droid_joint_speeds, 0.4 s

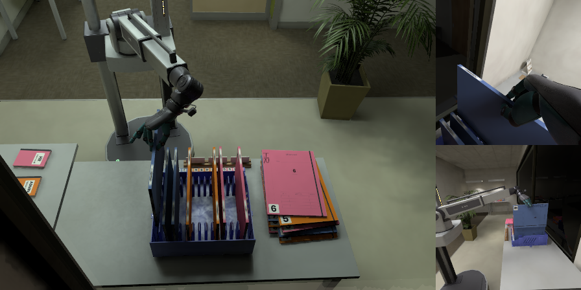R joints -15 102 257 129 89 -78, 844 47 454, 38 -15 -91, 5 -98 18, 3, tips 20 45 119, 23 66 123, 3 60 123, -16 128 106, -31 101 99. Torso joints 713. Base. Camera 1626 46 1359, -63 17 -76, 23 97 3

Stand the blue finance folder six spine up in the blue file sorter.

[-0.01, -0.24, -0.024, -0.01, -0.15, 0.19, 1.00, 0.000, 0.000, 0.000, 0.000, 0.000, 0.000, 0.000, 0.000, 0.000, 0.000, 0.000, 0.000, 0.000, 0.000, 0.000, 0.000, 0.000, 0.000, 0.000]
